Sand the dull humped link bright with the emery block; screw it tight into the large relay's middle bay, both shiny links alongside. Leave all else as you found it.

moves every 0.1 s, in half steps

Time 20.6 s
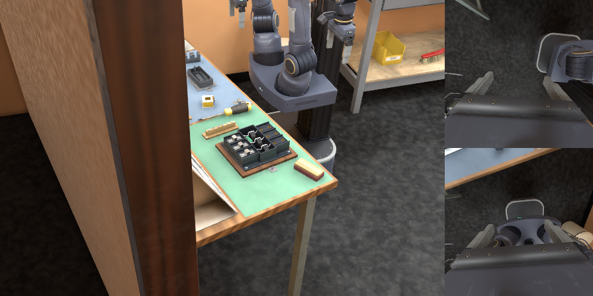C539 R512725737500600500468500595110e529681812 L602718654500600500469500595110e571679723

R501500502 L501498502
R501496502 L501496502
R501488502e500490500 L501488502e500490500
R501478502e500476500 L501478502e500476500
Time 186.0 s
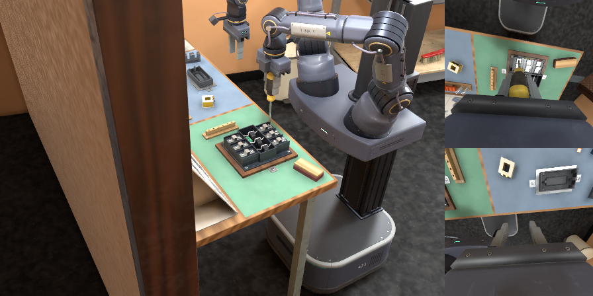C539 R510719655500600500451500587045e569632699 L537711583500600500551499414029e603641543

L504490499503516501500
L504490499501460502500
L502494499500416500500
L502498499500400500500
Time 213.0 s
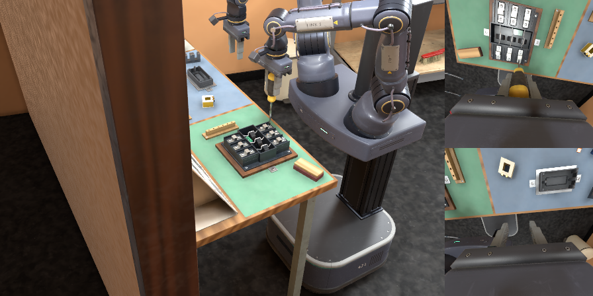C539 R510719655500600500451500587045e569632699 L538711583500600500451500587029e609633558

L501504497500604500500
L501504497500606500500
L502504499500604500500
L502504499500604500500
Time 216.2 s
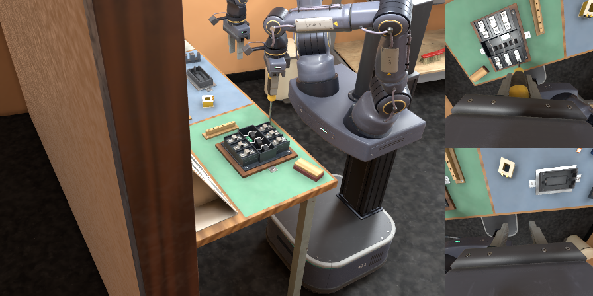C539 R510719655500600500451500587045e569632699 L538710583500600500479500598029e609633555

L503498501500398500500
L503498501500398500500
L503498501500396500500
L501498502498400501500
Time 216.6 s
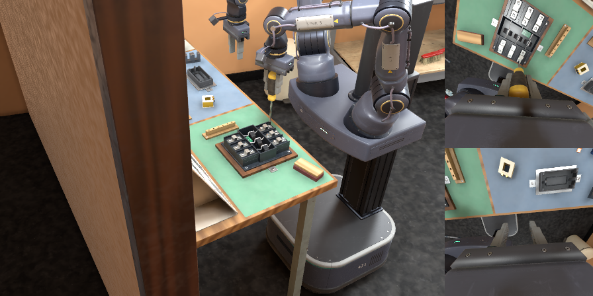C539 R510719655500600500451500587045e569632699 L538710583500600500416500555029e609632559

L501498502500398500500
L503500501500398500500
L502500499500398500500
L502498499501400502500
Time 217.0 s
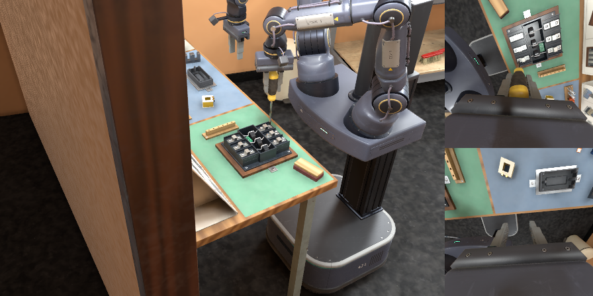C539 R510719656500600500451500587045e569632699 L537710583500600500402501480029e610631563

L500498500499406503500
L503498501498442501500
hold
L502498499500498500500
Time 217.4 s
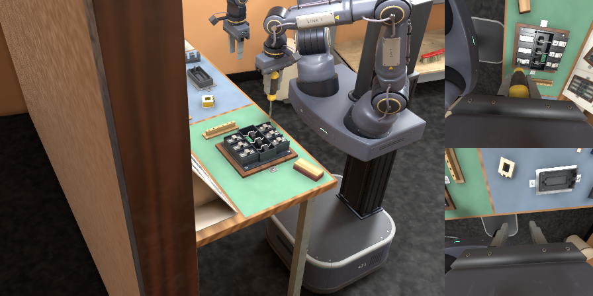C539 R510719656500600500451500587045e569632699 L537710584500600500415500447029e610630565

hold
L502500499
L502506499
L502512499500506500500
L503508501500544500500
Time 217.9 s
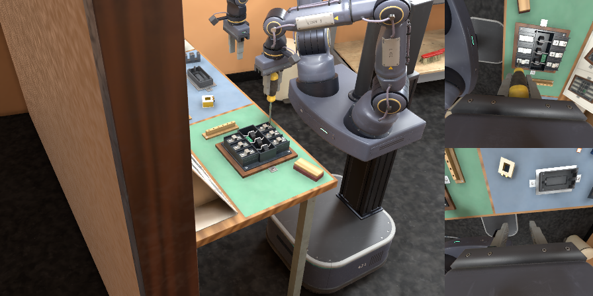C539 R510719656500600500451500587045e569632699 L537711583500600500414500448029e610631565

L504504500500584500500
L504504499500600500500
L504504499502604499500
L504504499500608500500
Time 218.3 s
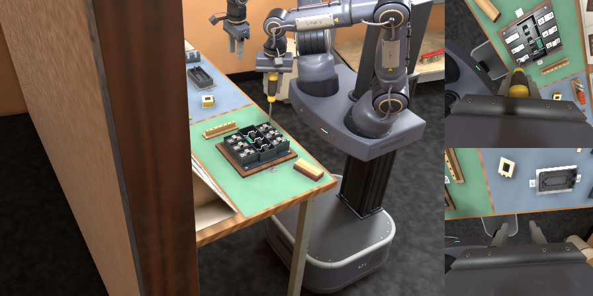C539 R510719656500600500451500587045e569632699 L537711583500600500401500515029e609631562

L504504499500608500500
L504504499500604500500
L504504499500606500500
L504504499500606500500
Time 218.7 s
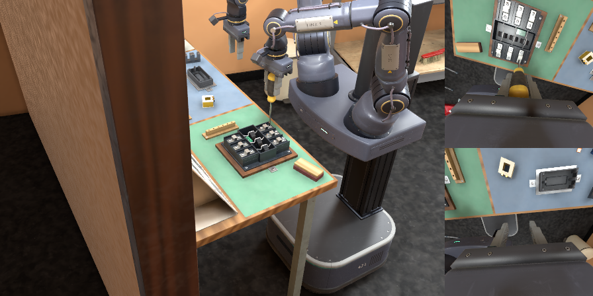C539 R510719656500600500451500587045e569632699 L537711583500600500442500581029e609632558

L504504499500606500500e493510477
L502504499500606500500
L502504499500604500500
L502504499500606500500
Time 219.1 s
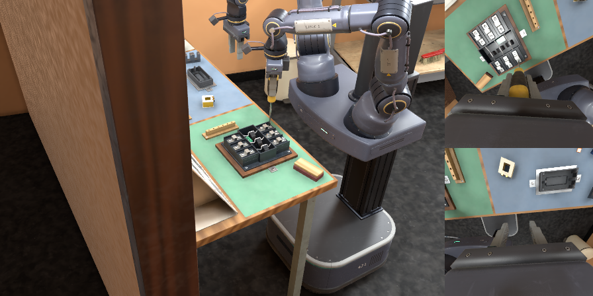C539 R510719655500600500451500587045e569632699 L537711583500600500517500598029e608634554

L502504499500608500500
L502504499500608500500
L502504499501606502500
L502504499501610502500
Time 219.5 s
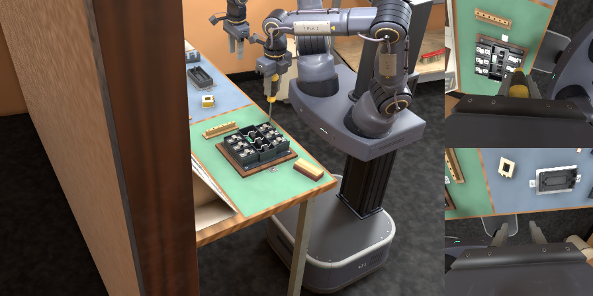C539 R510719655500600500451500587045e569632699 L537711583500600500582500557029e607636550

L503504501500606500500
L501504502500580500500
L503504501500556500500
L503504501500544500500
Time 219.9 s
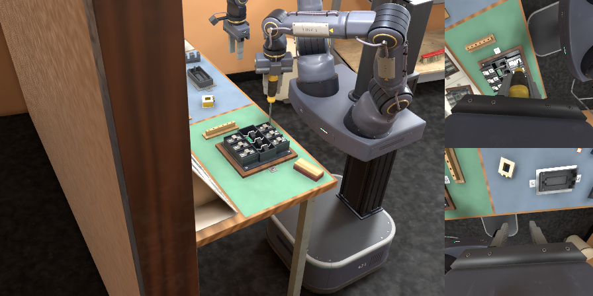C539 R510719655500600500451500587045e569632699 L537711583500600500600500504029e605638548

L503504501501542502500
L503504501500542500500
L503504501500542500500
L503504501500542500500
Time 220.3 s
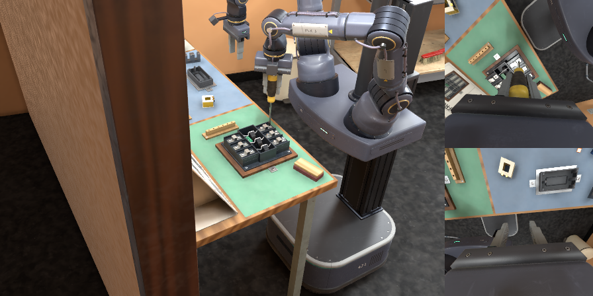C539 R510719655500600500451500587045e569632699 L537711583500600500598500478029e605639546

L502498499500486500500
hold
L503498501
hold
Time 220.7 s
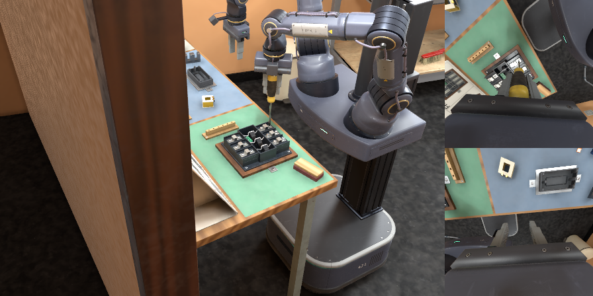C539 R510719656500600500451500587045e569632699 L537711583501600500599499484029e605639547

hold
L503490501
L503482501500494500500
L502484499500464500500
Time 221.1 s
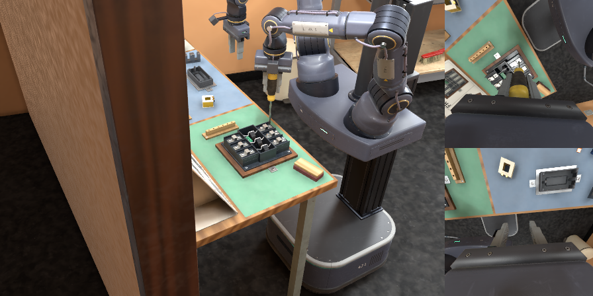C539 R510719655500600500451500587045e569632699 L537710583500600500599500485029e605638547

L504492499500430500500
L503496501500414500500
L503496501500412500500
L502496499500412500500
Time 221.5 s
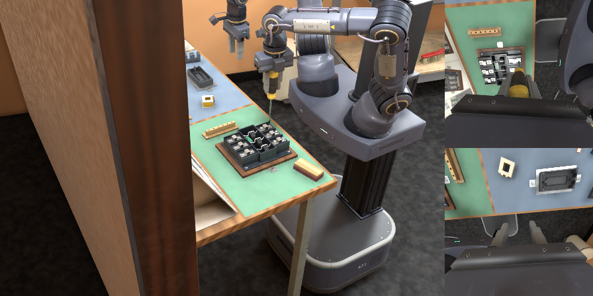C539 R510719655500600500451500587045e569632699 L537709583501600500590499543029e607636550

L502496499500416500500
L502492499500446500500
L504490499498476501500
L510490492498482501500
